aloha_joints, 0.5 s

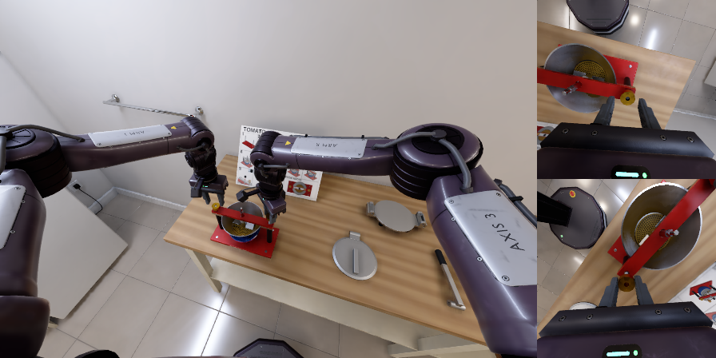R joints 97 2 -111 74 -72 12 -139, 509 30 187, 0 1 -100, 85 53 1, 28. L joints 99 36 -114 81 -73 10 129, 554 233 189, 0 0 -100, 9 100 0, 42. Torso joints 881. Base. Head 4 45. Camera 139 8 734, 71 5 -71, 7 -100 0
[1.730, 0.635, -1.989, 1.412, -1.270, 0.171, 2.259, 0.38, 1.698, 0.034, -1.934, 1.293, -1.249, 0.215, -2.433, 0.26, 0.881, 0.000, 0.000, 0.000, 0.075, 0.781]

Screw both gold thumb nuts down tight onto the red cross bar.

[1.730, 0.632, -1.988, 1.409, -1.271, 0.172, 2.258, 0.38, 1.699, 0.032, -1.932, 1.294, -1.251, 0.215, -2.431, 0.00, 0.881, 0.000, 0.000, 0.001, 0.074, 0.781]
